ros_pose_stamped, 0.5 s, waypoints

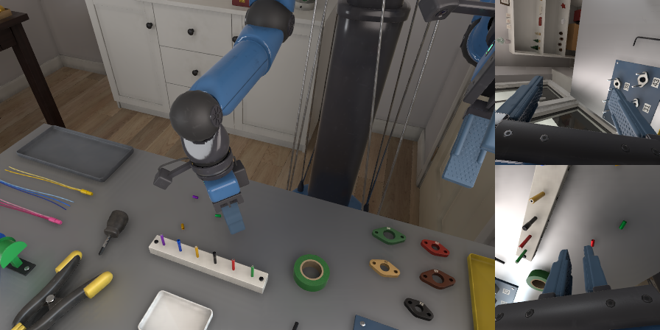R 462 -229 55, 5 25 -97, -86 -49 -17, 20. L 584 32 358, 77 -28 -58, -56 14 -81, 94. Camera 854 -123 557, -73 -15 -67, -21 98 0
right_pose: {position: {x: 0.4618, y: -0.2293, z: 0.0551}, orientation: {x: -0.861, y: 0.492, z: 0.042, w: 0.121}}
right_gripper: {position: 0.0205}
left_pose: {position: {x: 0.5843, y: 0.0321, z: 0.3577}, orientation: {x: -0.533, y: 0.711, z: -0.385, w: 0.252}}
left_gripper: {position: 0.0940}

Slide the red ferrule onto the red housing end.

right_pose: {position: {x: 0.4447, y: -0.2307, z: 0.0510}, orientation: {x: -0.766, y: 0.552, z: 0.251, w: 0.215}}
left_pose: {position: {x: 0.5844, y: 0.0321, z: 0.3576}, orientation: {x: -0.533, y: 0.711, z: -0.385, w: 0.252}}
